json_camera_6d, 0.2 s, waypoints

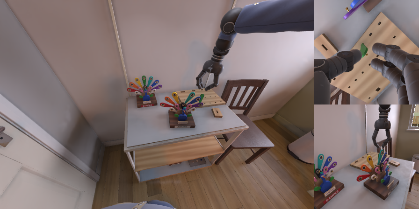R 316 -118 705, -9 74 67, -71 -52 47, 16, tips 0 -20 176, 15 19 178, -15 19 178. Base. Camera 1335, 0 -75 -66
{"arm": {"position": [0.316, -0.118, 0.705], "rotation": [-0.696, 0.435, -0.572, -0.713, -0.517, 0.474], "gripper": 0.016, "thumb": [0.000, -0.020, 0.176], "index": [0.015, 0.019, 0.178], "middle": [-0.015, 0.019, 0.178]}, "base": [0.000, 0.000, 0.000]}

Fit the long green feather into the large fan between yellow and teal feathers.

{"arm": {"position": [0.331, -0.106, 0.733], "rotation": [-0.951, 0.201, -0.236, -0.309, -0.651, 0.693], "gripper": 0.017, "thumb": [0.000, -0.020, 0.176], "index": [0.015, 0.019, 0.178], "middle": [-0.015, 0.019, 0.178]}, "base": [0.000, 0.000, -0.001]}
